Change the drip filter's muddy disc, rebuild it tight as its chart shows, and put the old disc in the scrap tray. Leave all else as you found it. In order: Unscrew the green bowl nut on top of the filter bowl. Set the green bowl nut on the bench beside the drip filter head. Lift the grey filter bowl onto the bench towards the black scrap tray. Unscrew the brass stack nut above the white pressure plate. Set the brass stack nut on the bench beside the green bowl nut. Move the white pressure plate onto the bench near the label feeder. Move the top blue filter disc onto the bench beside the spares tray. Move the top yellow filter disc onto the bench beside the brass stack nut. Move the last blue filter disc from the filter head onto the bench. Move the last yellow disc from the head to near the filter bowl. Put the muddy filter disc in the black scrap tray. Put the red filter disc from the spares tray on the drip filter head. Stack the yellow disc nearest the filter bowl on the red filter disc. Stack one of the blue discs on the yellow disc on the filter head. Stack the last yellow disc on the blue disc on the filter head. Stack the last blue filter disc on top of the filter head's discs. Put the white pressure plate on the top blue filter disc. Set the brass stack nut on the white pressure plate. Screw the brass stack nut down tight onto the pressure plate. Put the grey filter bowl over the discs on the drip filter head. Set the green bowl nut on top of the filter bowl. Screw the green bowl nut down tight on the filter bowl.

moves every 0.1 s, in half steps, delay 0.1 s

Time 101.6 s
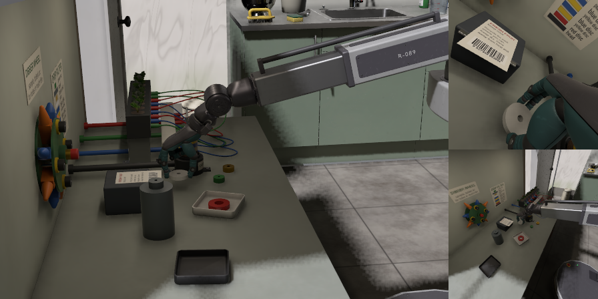C519 R466657657500600500401500514045t515515622i524575623m507574623r492529564l483531557e518601659

R498528501
R498518501t502517497i499492499m499490498
R498510501t501508499i499496500m500496499r500500499
R501506502t499500500i500501500m500501500r500500501l500500501
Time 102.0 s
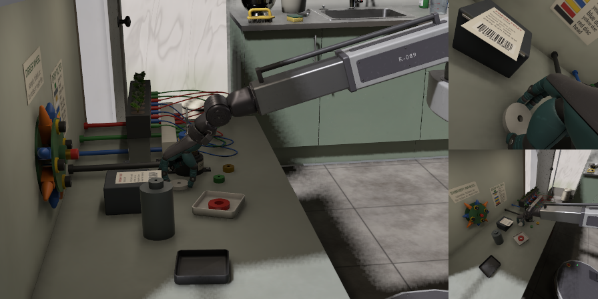C519 R466661657500600500401500514045t515515622i524575623m506574623r492529564l483531557e518604659

R501506502t500499500r499500500l499500500
Rm500501500r500500499l500500499
Rt499498500i500501500m500501500r500500499l501500500
Rt499497500m500502500l501500500
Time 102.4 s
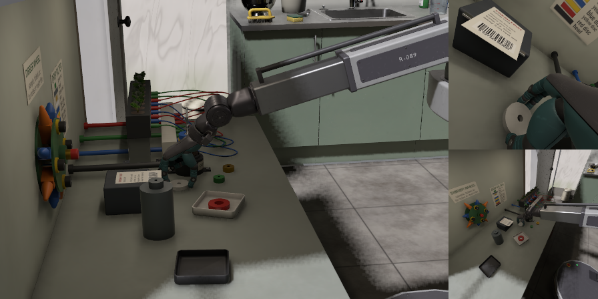C519 R466661657500600500401500514047t516514622i524577623m507576623r492529565l482531556e518605659

Rt499493500i500506500m500507500r500500502l500500502
Rt499490500i500510500m500513500r499501507l500500506
Rt499486499i500510499m500517499r499501505l500501510
R500502500t499490500i500503500m500512500l500501506
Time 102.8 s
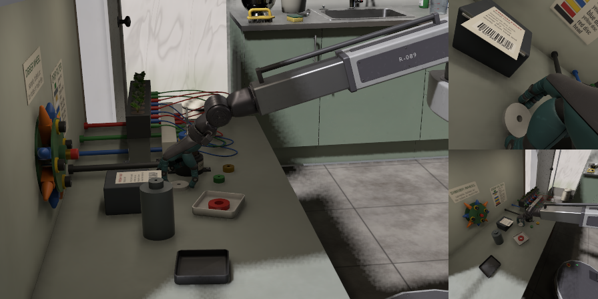C519 R466661657500600500401500514065t515506622i524587623m507587623r492529570l483531562e518605659

R500490500t500491500i499502500m499509499r500501503
R498470501t500500501m500499500r500501507l500502507
R493446508t501504500i500501500m500496500
R486426518500502500500l500501506
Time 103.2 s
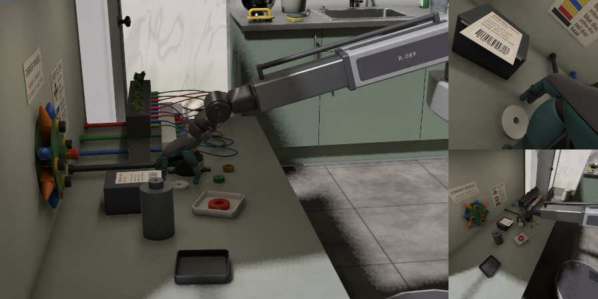C519 R465655657500600500401500514073t515501622i524588623m506592622r492531577l482532569e517599660

R477410531497504499500t500505500m500497501
R469398546496506500500t500504500m500498500l500500501
R471394554492514502500t500510500i499496500m500494500r500499497l501500498
R481398556487524502500t500501500i499500500m500499500r500500499l500500501
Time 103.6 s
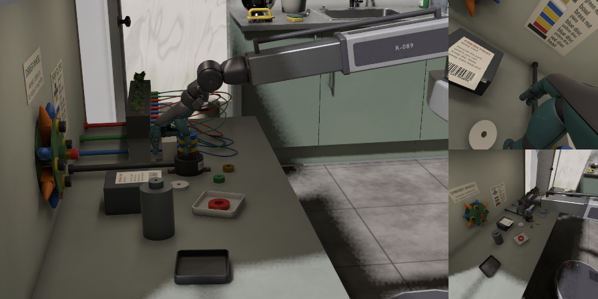C519 R460634666499600496402500520064t515508622i524587623m506587623r492531578l482532570e513581667

R497402557482534504500t500503500i499500500m500498500l501500500
R511406555478542506500t500496500i500502500m500503500l500500501
R526416554476548510500t500498500m500502500
R535428549475552512500
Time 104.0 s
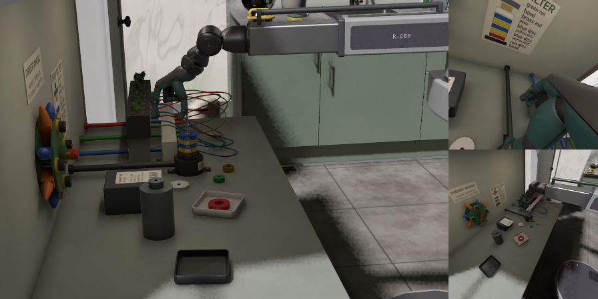C519 R462613677491598482412501548064t515508622i523588623m506588623r492531578l482532570e517565676

R541444542478548515500
R542460535482542513500
R536484529486534512500
R529506523489526510500
